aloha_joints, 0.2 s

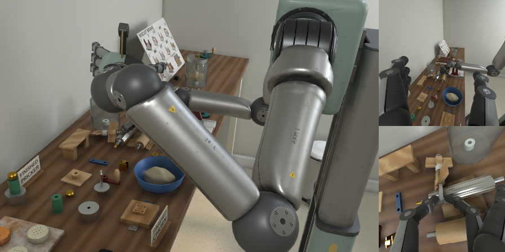R joints 5 -5 3 91 3 -57 98, 637 -223 62, 62 1 -78, -20 -96 -18, 11, tips 0 -15 145, 23 101 130, 0 13 146, -23 98 133. L joints -2 54 30 125 -65 38 148, 438 225 504, 29 -95 -13, -95 -27 -11, 126, tips 0 76 145, 23 -74 147, 0 -74 147, -23 -74 147. Torso joints 927. Base. Camera 114 1001 792, 19 -86 -47, -97 -25 6
[-0.031, 0.937, 0.527, 2.188, -1.127, 0.659, 2.575, 1.00, 0.000, 0.076, 0.145, 0.023, -0.074, 0.147, 0.000, -0.074, 0.147, -0.023, -0.074, 0.147, 0.086, -0.085, 0.051, 1.591, 0.052, -1.002, 1.707, 0.08, 0.000, -0.015, 0.145, 0.023, 0.101, 0.130, 0.000, 0.013, 0.146, -0.023, 0.098, 0.133, 0.927, 0.000, 0.000, 0.000]

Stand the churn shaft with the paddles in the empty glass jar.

[-0.031, 0.937, 0.527, 2.188, -1.127, 0.659, 2.575, 1.00, 0.000, 0.076, 0.145, 0.023, -0.074, 0.147, 0.000, -0.074, 0.147, -0.023, -0.074, 0.147, 0.086, -0.086, 0.051, 1.590, 0.053, -1.002, 1.708, 0.12, 0.000, -0.017, 0.145, 0.023, 0.103, 0.129, 0.000, 0.016, 0.147, -0.023, 0.104, 0.128, 0.927, 0.000, 0.000, 0.000]
